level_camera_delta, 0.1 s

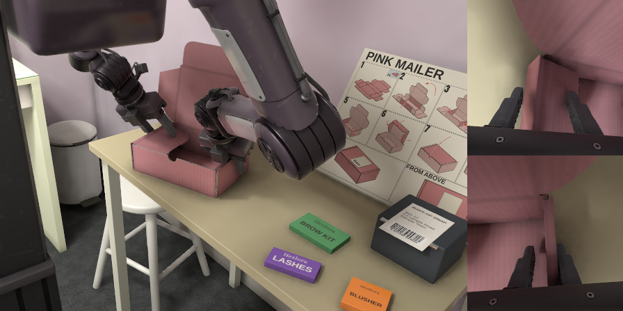R 27 518 924, 23 87 44, 89 0 -46, 26. L -157 488 1029, 48 83 30, 84 -33 -43, 55. Base. Camera 551, 2 47 88, 100 -5 0

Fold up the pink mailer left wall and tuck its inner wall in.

R499495497500499502500 L500507500510499516498 B500500500
